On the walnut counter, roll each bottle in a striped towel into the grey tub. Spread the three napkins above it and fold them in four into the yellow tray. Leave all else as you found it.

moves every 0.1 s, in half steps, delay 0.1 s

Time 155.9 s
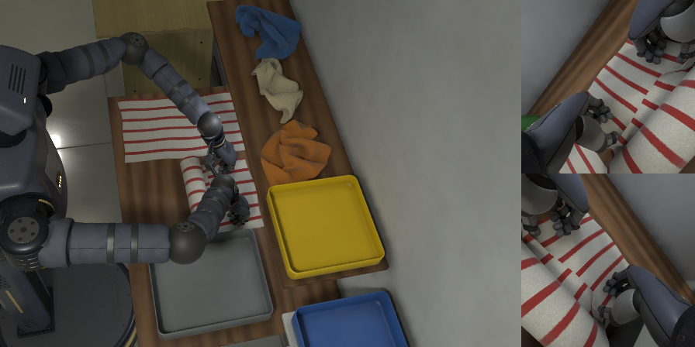C557 R526885453470594483582534545026t515526625i521567625m504568625r487568622l472570609e497791384 L516885495465594501406465502025t515473624i521433625m504433625r487432621l473431610e448803541

R509466502506500492500 L506466505500500487500e490482517
R500454500508500486500 L498456506499500484500
R496448499509500484500 L495448506500500483500
R494454498508500486500 L492452504499500484500
R498464499507500490500 L496464502500500487500
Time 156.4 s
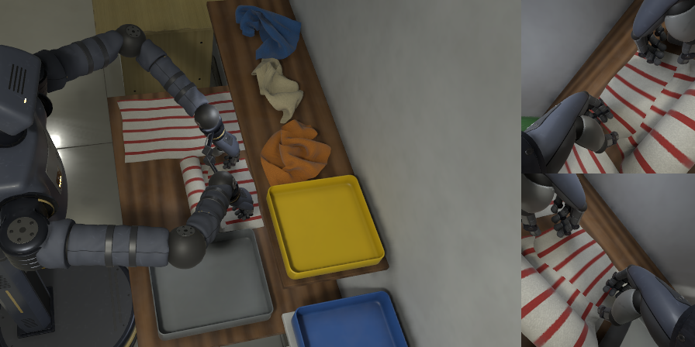C557 R527875454480597489585523547026t515526625i521567625m504568625r487568622l472570609e498784377 L517874497478598501403478502026t515474624i521433625m504433625r487432621l473431609e444798547

R500476500505500494500 L499478502499500492500
R500490500 L500490500
hold
hold
R496496499501500498500 L494498501501500498500
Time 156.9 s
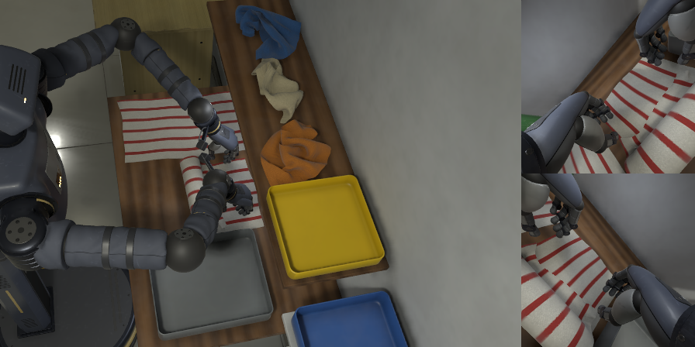C557 R527871454484598492586518547026t515526625i521567625m504568625r487568622l472570609e497782376 L517870497483599500402483502026t515474624i521433625m504433625r487432621l473431609e442797549

R490492500502500494500 L489494502501500496500
R483488500504502491500 L479488505500500490500
R473484500506504489500t500499500i500501500m500501500l500501500 L471484509500498487500t500501500i500499500m500499500r500499500l500499500
R463482503506506485500 L462480514501498486500
R455482507507508480500t500497500i500503500m500502500r500502500l500502500 L454478518500500483500t500503500i500497500m500498500r500498500l500497500
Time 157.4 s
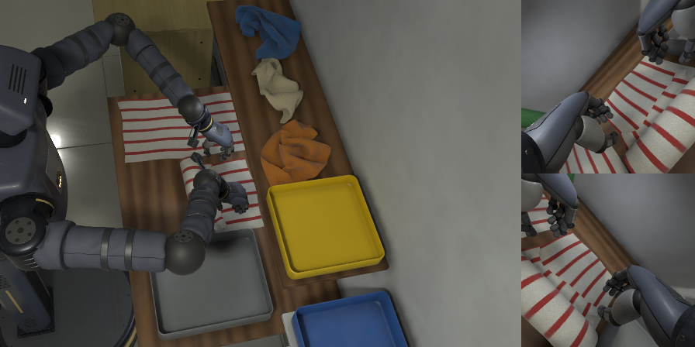C557 R522867454493600496589508546027t515526625i521568625m504568625r487568622l472571609e497780373 L511867499492600500400492501027t515474624i521432625m504432625r487431621l473430609e435797555

R451482509508508479500t500498500i500502500 L447476525499500484500i500498500m500498500e439486539
R448486509508508479500t500496500i500503500m500503500r500504500l500503500 L443476530501500486500t500504500i500496500m500496500r500496500l499496500e430488541
R448492514508508479500i500503500m500503500l500503500 L445478534501500488500e429492535
R447498515507508480500t500497500i500503500m500503500r500503500l500504500 L444484536499500492500t500504500i500496500m500496500r500496500l500496500e427492531
R448498516507508480500t500496500i500504500m500504500r500504500l500504500 L446484540499500492500t500504500i500497500m500497500r500497500l500496500
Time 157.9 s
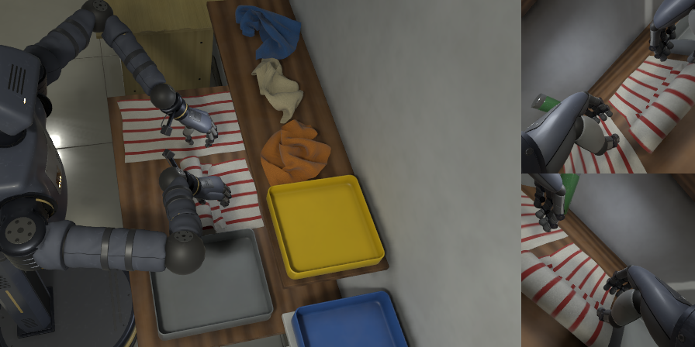C557 R511864457511599503591489539035t515522625i521572625m504572625r487572622l472574609e497781374 L499861506504600501400504502035t515478624i521428625m504428625r487427621l472426610e421795563

R451500516507510480500 L446484540500500493500t500504500i500497500m500496500r500496500l500496500
R451502516507510480500t500495500i500504500m500504500r500504500l500504500 L446484540499500494500t500504500i500496500m500496500r500496500l500496500
R449502515506508482500t500497500 L446484540499500494500t500504500
R449502515506508482500t500495500i500505500m500505500r500505500l500505500 L446484540500500493500t500504500i500496500m500496500r500496500l500496500
R449502515507508480500t500497500i500503500m500503500r500503500l500503500 L447484538500500493500t500504500i500497500
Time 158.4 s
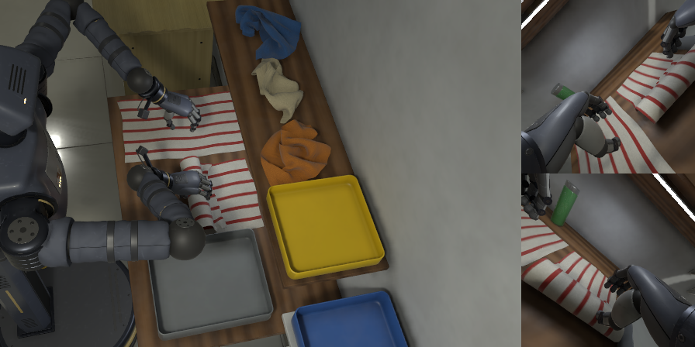C557 R498864462529595508590470531046t514516625i521577625m504577625r487578622l472580609e497788385 L485857516511599500401511501047t515484624i521422625m504422625r487422621l473419610e399792569

R452502514506508482500t501495500i500504500m500505500r500505500l500504500 L449484535499502494500t500504500i500496500m500496500r500496500l500496500
R458502514505508484500m500503500r500503500 L453486533499500494500t500503500i500497500m500497500r500497500
R466502512505506486500t500497500i500504500m500503500r500503500l500503500 L463490527501500496500t500503500i500497500m500497500r500497500l500497500
R474502508506504489500t500498500m500502500r500502500l500502500 L472492521500500497500i500497500m500498500r500497500
R482502504502502494500 L482494514i500498500m500498500
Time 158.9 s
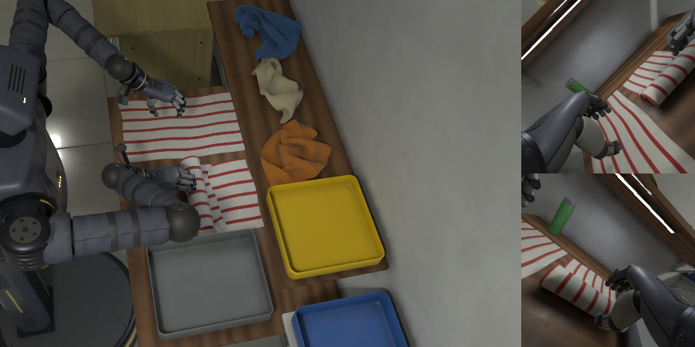C557 R487864465544589511586455522058t515510625i521584625m504583625r487584622l472586609e493798401 L472853525517599500401517502058t515490624i521417625m504417625r487416621l472413610e375788569

R490500503501502496500t500499500 L490496507
R496500502 L495498504501500498500
L497500500
hold
hold
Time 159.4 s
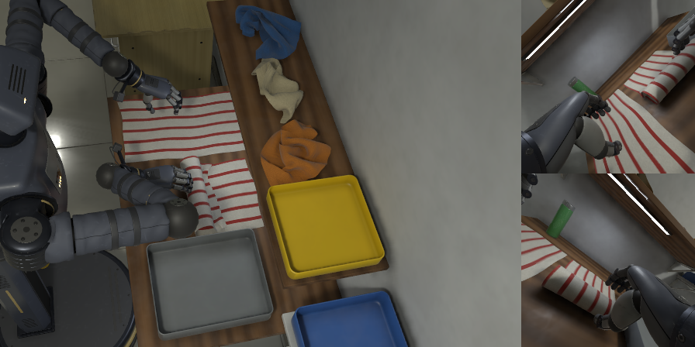C557 R486864466546588511586453521059t515510625i521584625m504584625r487584622l472587609e492799404 L471853527518598500402518502059t515490624i521416625m504416625r487415621l473413610e372788568

Ri500501500
Rt516507501i500510499m500505501r500501500
Rt543530493i502528494m500517502r499511500l499503499
Rt553554477i504544483m500540496r498525497l497510497
Rt535569460i505544475m501556481r497546486l492525487
Rt497566456i503525483r496545479l490529480
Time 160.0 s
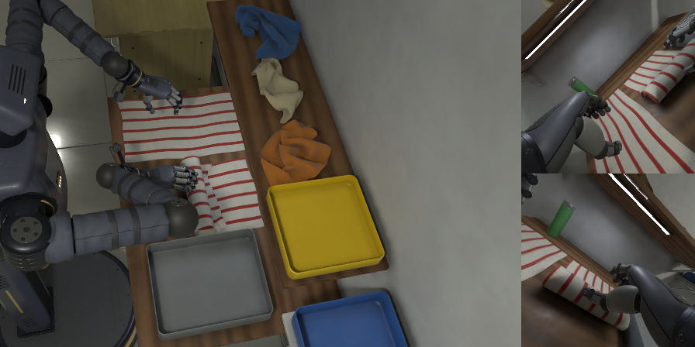C557 R486864466546588511586453521052t574561603i525629610m504627621r485614618l468599605e493799404 L471853527518598500402518502059t515490624i521416625m504416625r487415621l473413610e372788568

Rt485541472i501510492m501521486r498525485
Rt486518487i501506494m500509492r499510491
Rt493506496m500507494r499506493l498505494
Rt496502499m500505495
R500506500i500501499
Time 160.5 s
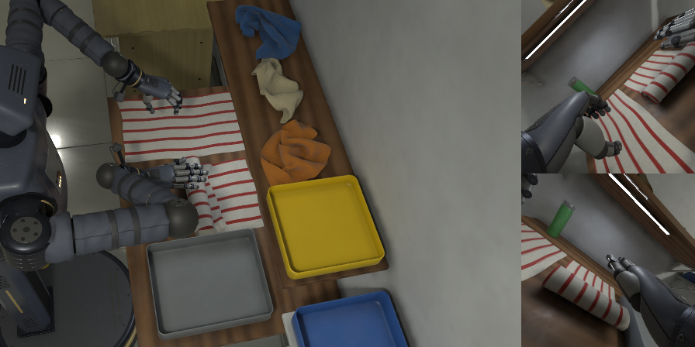C557 R486864466546588511586453521030t558603574i527643597m505653603r482643599l460621586e493799404 L471853527518598500402518502059t515490624i521416625m504416625r487415621l473413610e372788568

R500512500
R500522500501500498500m500499500e494502515
R502532501501500496500m500499500e492498524
R503542502501500496500m500504495e487504530
R502552501501500496500e485510534
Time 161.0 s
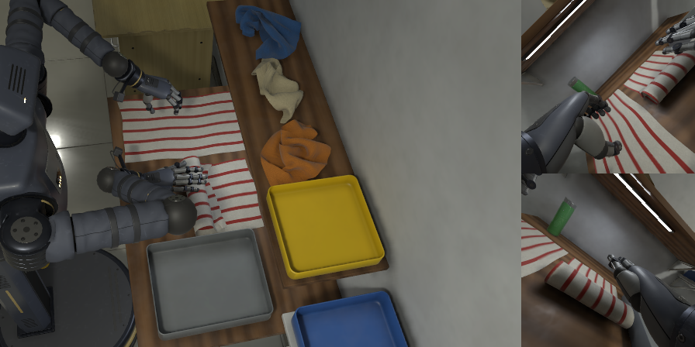C557 R486871466548587512585451521027t556604574i527644597m505648608r482645597l460623585e491800408 L471853527518598500402518502059t515490624i521416625m504416625r487415621l473413610e372787568

R502554501e483514533
R502550501502500497500e483516530
R502544501m500503496e485516524
R500536500m500499500e488516516
R500526500
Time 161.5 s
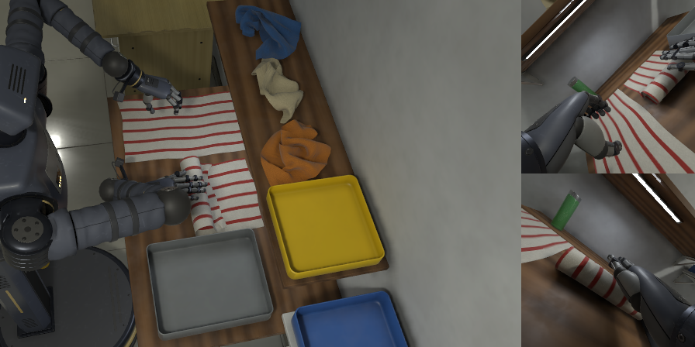C557 R487883467550586513583449520028t556604574i527644597m505650606r482645597l460623585e487803414 L471853527518598500402518502059t515490624i521416625m504416625r487415621l473413610e372788568

R500518500m500504495
R500510500498500499500
R500504500
R500502500
Rm500499500
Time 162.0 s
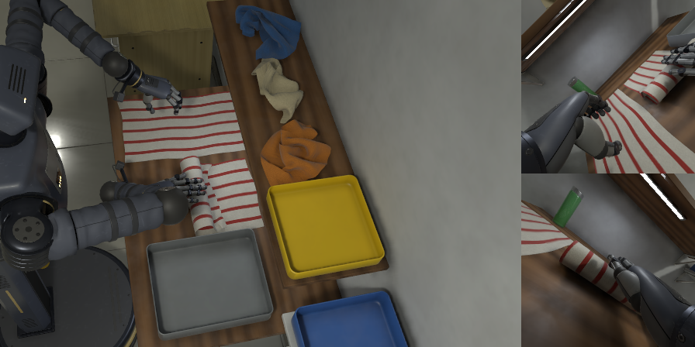C557 R487886467550586512583448521028t556604574i527644597m505650606r482645597l460623585e486806416 L471853527518598500402518502059t515490624i521416625m504416625r487415621l473413610e372787568

Rm500503496
hold
hold
R500502500
hold
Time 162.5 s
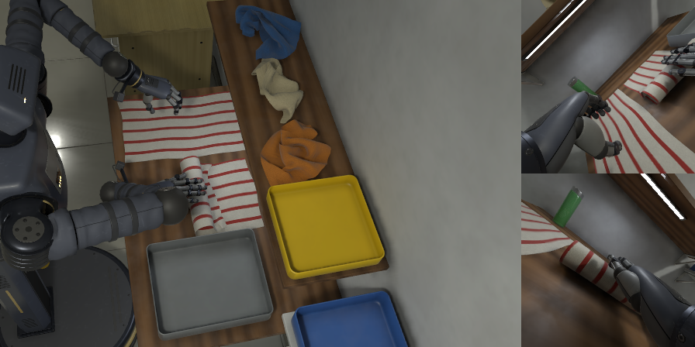C557 R487887467550586512583448521028t556604574i527644597m505650606r482645597l460623585e486806416 L471853527518598500402518502059t515490624i521416625m504416625r487415621l473413610e372787568

R498504499
hold
R501502498
R500502500
R500504500
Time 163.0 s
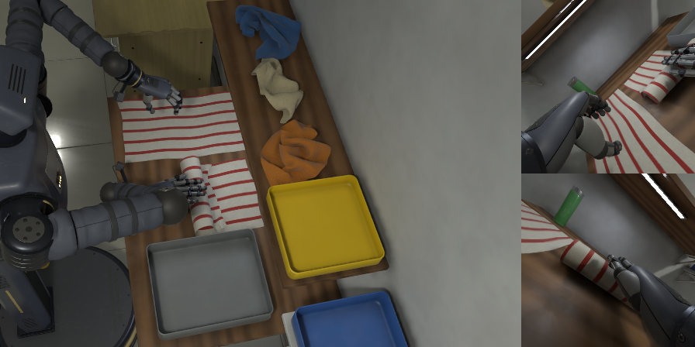C557 R487887467550586512583448521028t556604574i527644597m505650606r482645597l460623585e486806416 L471853527518598500402518502059t515490624i521416625m504416625r487415621l473413610e372787568

R500504500
R507502500
R512502501
R516502502
R519502504
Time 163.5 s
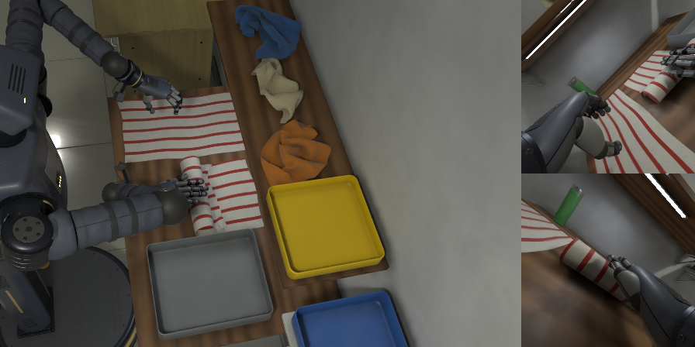C557 R489888467550586512583448521028t556604574i527644597m505650606r482645597l460623585e486806415 L471853527518598500402518502059t515490624i521416625m504416625r487415621l473413610e372787568

R521502505
R521502505
R524502505m500499500
R525504506m500503496
R525506506
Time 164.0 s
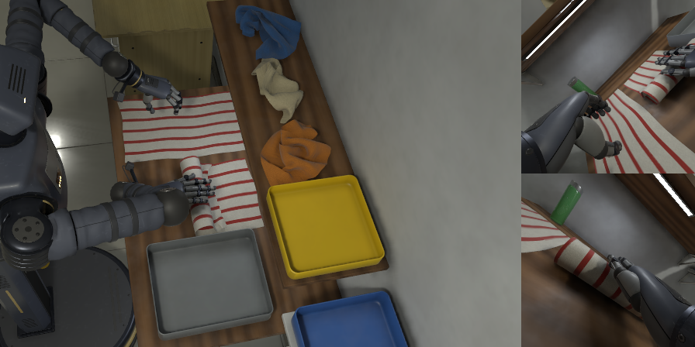C557 R495889469550586512583448521027t556604574i527644597m505648608r482645597l460623585e487805414 L471853527518598500402518502059t515490624i521416625m504416625r487415621l473413610e372787568

R528506506
R528502506
R528500506
R528500506
R528502506
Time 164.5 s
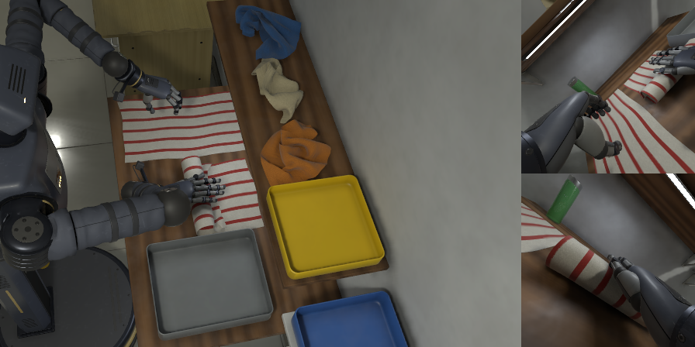C557 R502890470550586512583448521028t556604574i527644597m505650607r482645597l460623585e487804414 L471853527518598500402518502059t515490624i521416625m504416625r487415621l473413610e372787568

R528502506
R528502506
R527504507t499500500
R525504506t499500501
R524504505t500500501
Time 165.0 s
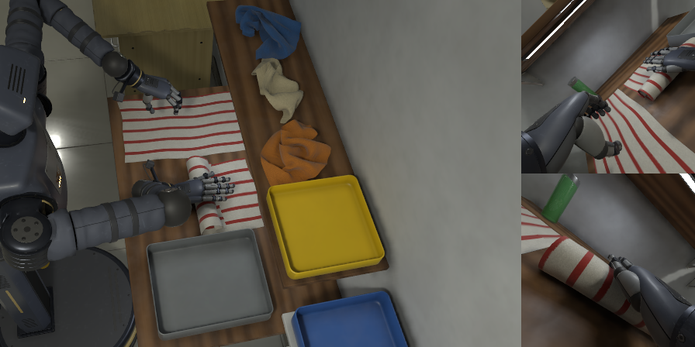C557 R510890472550586513583448521027t555604574i527644597m505650606r482645597l460623585e488803413 L471853526518598500402518502059t515490624i521416625m504416625r487415621l473413610e372787568

R524504505
R522504504
R520504503
R518506503t500499501
R516506502
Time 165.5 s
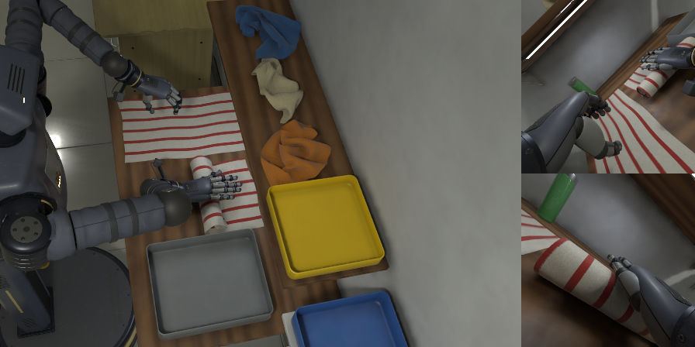C557 R515889474550586513583448520028t556604575i527644597m505650606r482645597l460623585e488802412 L471853526518598500402518502059t515490624i521416625m504416625r487415621l473413610e372787568

hold
Rt501500500
hold
hold
Re496500509
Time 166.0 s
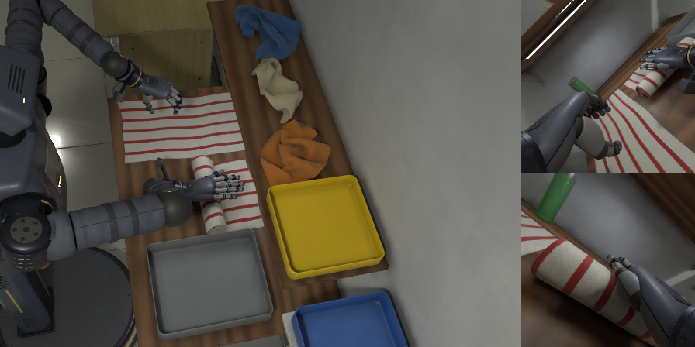C557 R516889474550586513583448520028t556604575i527644597m505650606r482645597l460623585e489801412 L471853527518598500402518502059t515490624i521416625m504416625r487415621l473413610e372787568

Rt501500500
L503500500
Rt499500500
Rt497501500
Rt496502500
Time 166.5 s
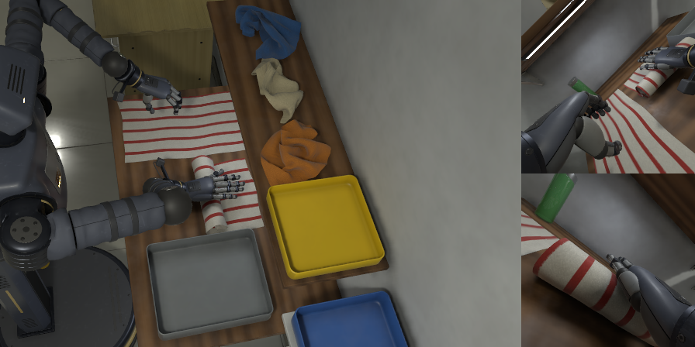C557 R516889474550586513583448521028t557604574i527644597m505650606r482645597l460623585e488801413 L471853527518598500402518502059t515490624i521416625m504416625r487415621l473413610e372788568

Rt498501500
R501508498
Rt501499500
Rt501499500
hold
hold
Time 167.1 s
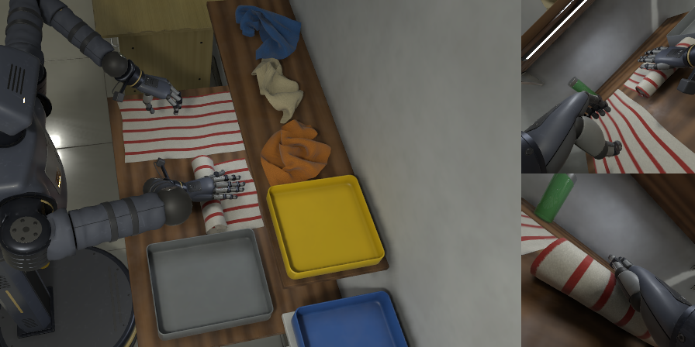C557 R516889474550586513583448520027t554604574i527644597m505650606r482645597l460623585e488801413 L471853526518598500402518502059t515490624i521416625m504416625r487415621l473413610e373788568

Rt502499501
hold
hold
R500508500
R507506500
R513506502
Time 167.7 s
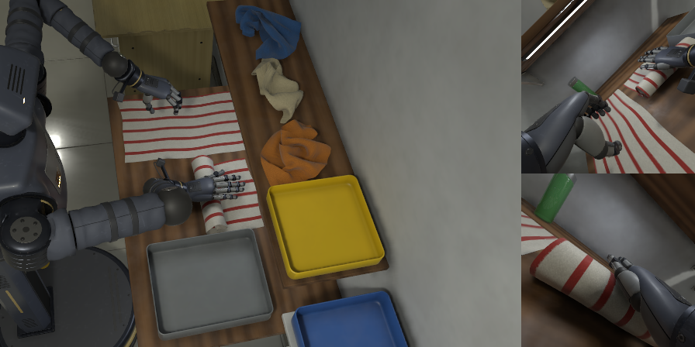C557 R517889474550586513583448520028t556604575i527644597m505650606r482645597l460623585e488801413 L471853526518598500402518502059t515490624i521416625m504416625r487415621l473413610e372788568

R518508503
R519508504
R521506505
R524506505
R525506506
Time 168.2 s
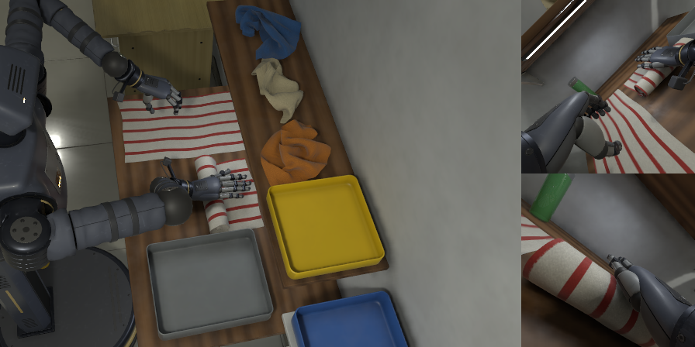C557 R522889475550586513583449520028t556604575i527644597m505650606r482645597l460623585e489800413 L471853526518598500402518502059t515490624i521416625m504416625r487415621l473413610e372788568

R525506506t500500499
R525504506
R527506507
R530506507
R528506509
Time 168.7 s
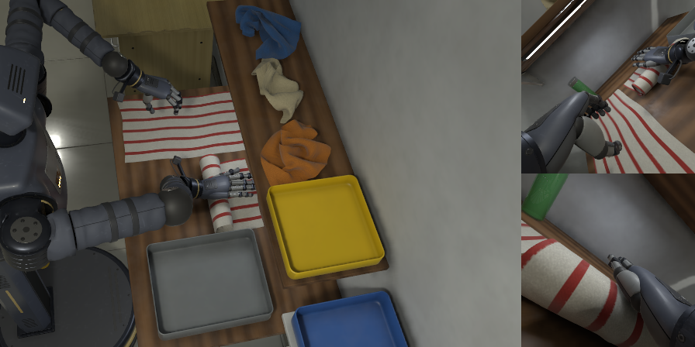C557 R530889477550586512583449521028t556604574i527644597m505650606r482645597l460623585e489801413 L471853526518598500402518502059t515490624i521416625m504416625r487415621l473413610e372788568

R528506509
R527504507
R525504506t498501500
R525504506t499500500
R525504506t497501500
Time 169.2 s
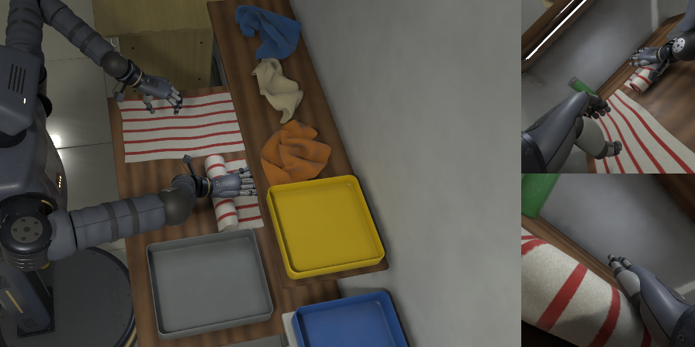C557 R537889479550586512583449521027t555604574i527644597m505650606r482645597l460623585e488802413 L471853526518598500402518502059t515490624i521416625m504416625r487415621l473413610e372788568

R524504508t498501501
R522504507t498501501
R519502504t497501500
R518502503t499500500
R515502503t501499500
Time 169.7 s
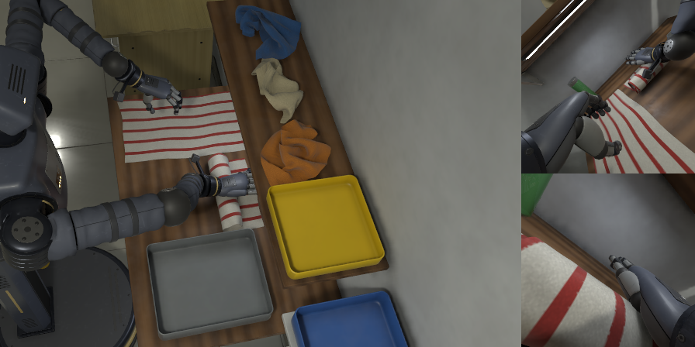C557 R543890480550586512583449521026t551605574i527644597m505650606r482645597l460623585e487804414 L471853527518598500402518502059t515490624i521416625m504416625r487415621l473413610e372788568

R509502502t503499500
Rt502499500
hold
Rt499500500
R500500500
R500496500t498501500
R498490499t498501500e506500489
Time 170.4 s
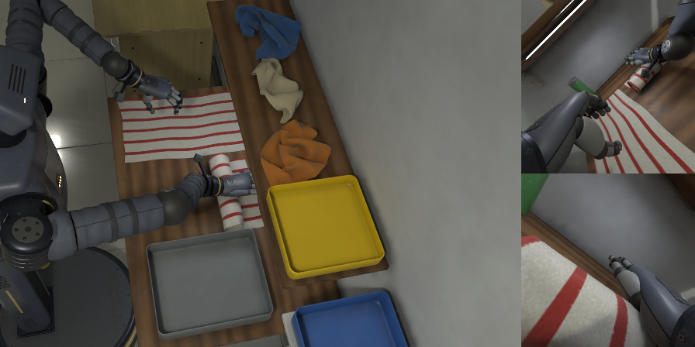C557 R544890481550586512583449521027t553604574i527644597m505650606r482645597l460623585e487804414 L471853527518598500402518502059t515490624i521416625m504416625r487415621l473413610e372788568

R497482498t500501500e509496484
R491478496t503499500e511490486
R479474492
R462478484
R444486478t501500500m500499500
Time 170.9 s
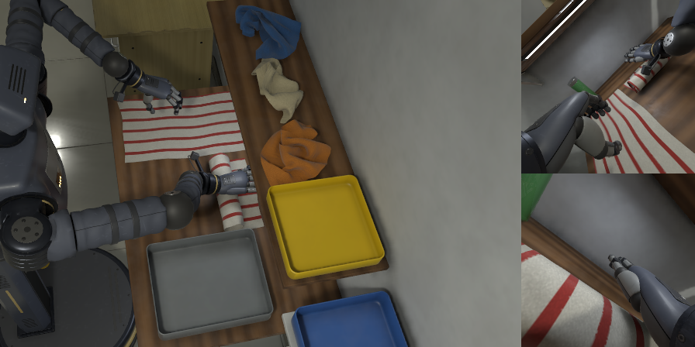C557 R539884479550586512583448521028t555604574i527644597m505650606r482645597l460623585e490800410 L471853527517598500402517502059t515490624i521416625m504416625r487415621l473413610e372787568

R429494475t501500500m500503496e506478495
R421498472500502500500e503480500
R420498471e500488503
R424502471t501500500e499492504
R432506475e498496506
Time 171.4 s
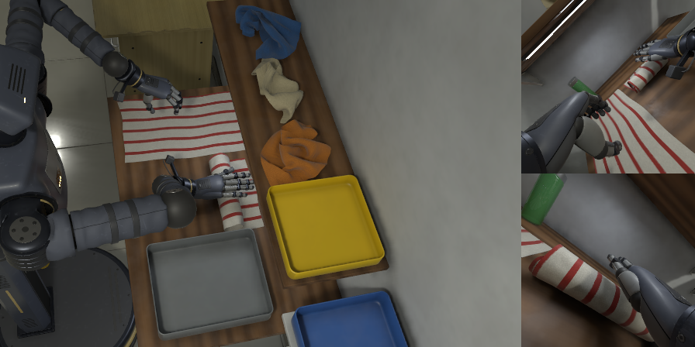C557 R521883472551585512583448520028t556604574i527644597m505650607r482645597l460623585e491796409 L471853527518598500402518502059t515490624i521416625m504416625r487415621l473413610e372787568

R447510481t501500500e496504509
R462512487t499500500e494506511
R479512495
R491508498t499500500
R498504499
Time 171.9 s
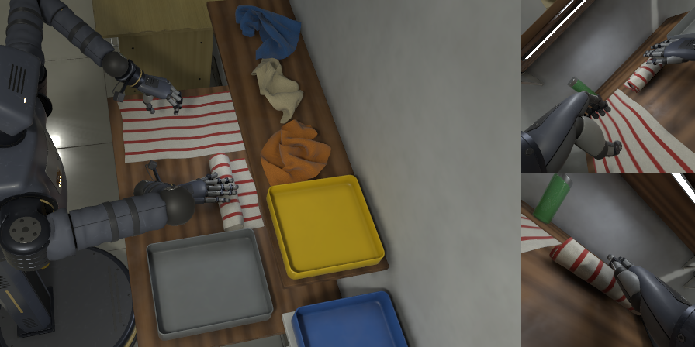C557 R511886468550585512583448520028t556604574i527644597m505650606r482645597l460623585e490797411 L471853527518598500402518502059t515490624i521416625m504416625r487415621l473413610e372788568

R498502499
hold
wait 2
R500504500
R500506500
R500508500
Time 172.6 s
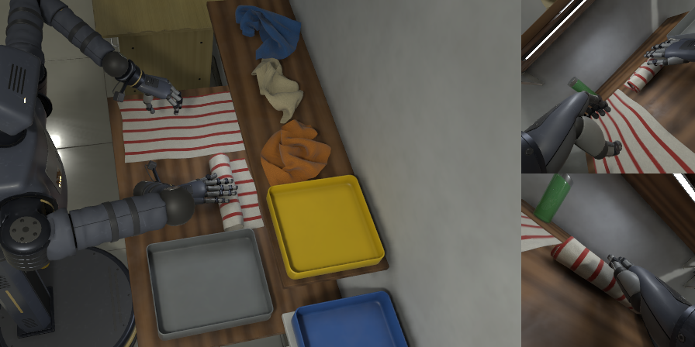C557 R510886468550586512583448520028t555604574i527644597m505650606r482645597l460623585e490798411 L471853527518598500402518502059t515490624i521416625m504416625r487415621l473413610e372788568

R503506500
R501506498
R500508500
R500508500
R500506500
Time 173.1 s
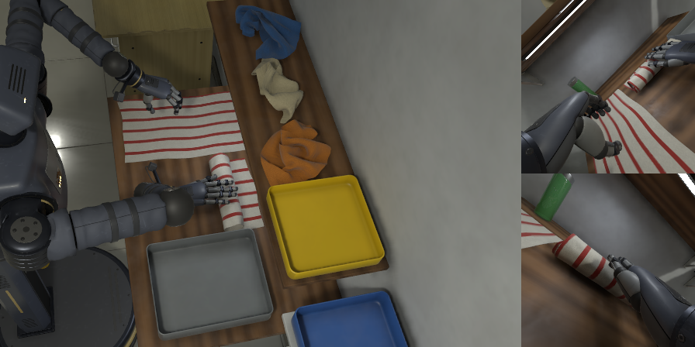C557 R510888468550586512583448520028t555604574i527644597m505650606r482645597l460623585e489800412 L471853527518598500402518502059t515490624i521416625m504416625r487415621l473413610e372788568

R500506500
R502508501
R506508502
R510506503
R513506502m500503495
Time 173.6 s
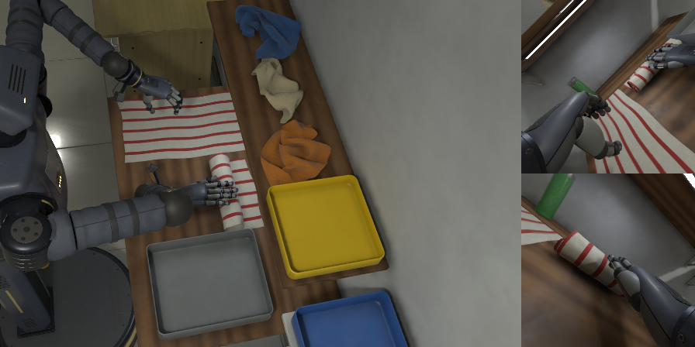C557 R511890469550586512583448520028t555604574i527644597m505651606r482645597l460623585e489801412 L471853527518598500402518502059t515490624i521416625m504416625r487415621l473413610e372788568

R515506503m500500499
R518504503m500503496
R519502504m500503495
R521502505m500505493
R522502504m500504494
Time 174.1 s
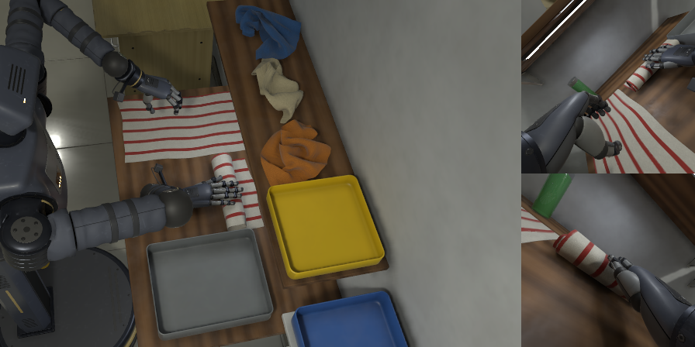C557 R515891470551585512583448520029t555604574i527644597m504652604r482645597l460623585e489801412 L471853527518598500402518502059t515490624i521416625m504416625r487415621l473413610e372788568

R522502504m500503494
R524502505m500502497l501500501
R524504505
R524504505t500500501
R525504506m500502498
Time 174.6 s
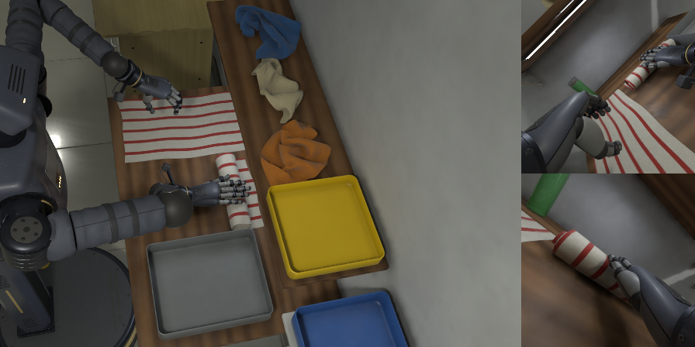C557 R521891471551585512583448520028t555604573i527644597m504652604r482645597l460623585e489801411 L471853526518598500402518502059t515490624i521416625m504416625r487415621l473413610e372788568

R528506506t500499502
R528506506t500498503m500502497
R526506505499500502500m500502497
R526508505m500500499
R529508504t501497504m500499501
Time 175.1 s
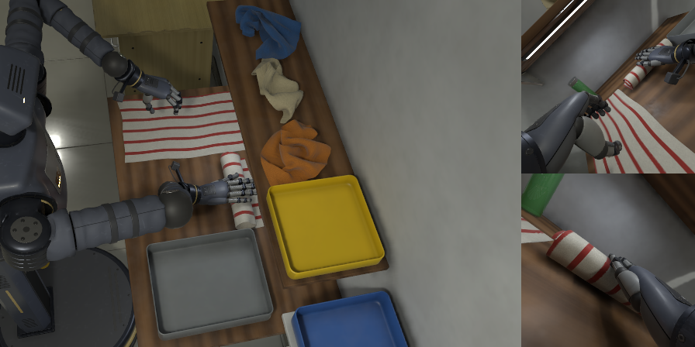C557 R528891473551585513583447520029t555605572i527644597m504654601r482645597l461623585e489802411 L471853526518598500402518502059t515490624i521416625m504416625r487415621l473413610e372788568

R529508504
R529508504t501497505
R528510506
R528510506
R528510506
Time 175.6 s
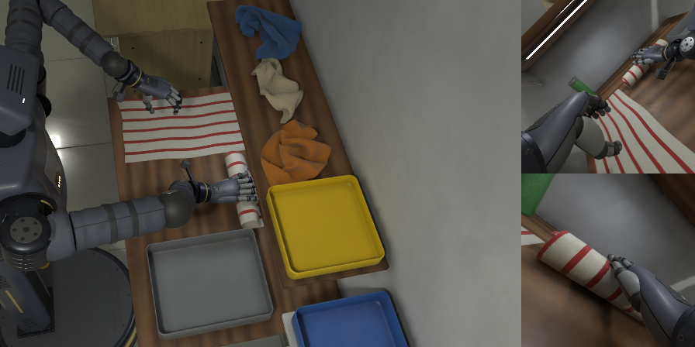C557 R537890475551585513583447519029t556604574i527644597m504653602r482645597l461623585e489802411 L471853526518598500402518502059t515490624i521416625m504416625r487415621l473413610e372788568

R529510504t500498504
R529510504t499498504
R528510506
R528510506t500497504
R526510505t501498503
